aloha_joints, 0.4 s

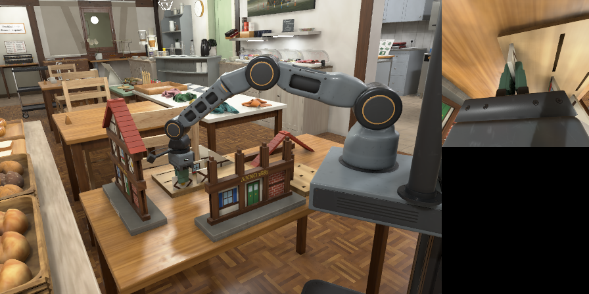R joints -12 67 61 0 52 -49, 637 119 55, 0 0 -100, 87 -49 0, 6. Torso joints 515. Base. Camera 25 930 521, 46 -82 -33, -88 -47 -4
[-0.202, 1.162, 1.070, 0.001, 0.907, -0.854, 0.06, 0.515, 0.000, 0.000, 0.000]

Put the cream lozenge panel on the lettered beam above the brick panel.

[-0.203, 1.127, 1.088, 0.001, 0.924, -0.854, 0.00, 0.515, 0.000, 0.000, 0.000]
